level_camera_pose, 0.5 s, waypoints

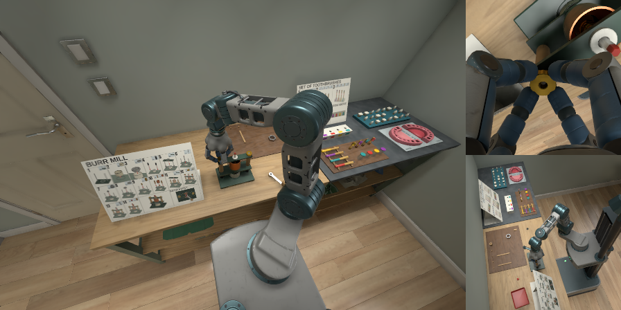R -59 561 454, 0 100 0, 42 0 -91, 23, tips 0 -21 157, 21 0 157, 0 20 157, -21 0 157. Base. Head -15 50. Camera 1562, 0 76 64, 100 0 0
R485640363500600500542500409023t500500500i500500500m500500500r500500500 B500500500 E500500

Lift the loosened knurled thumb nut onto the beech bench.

R486635363500600500541500409009t500510495i482500491m500484492r519500491
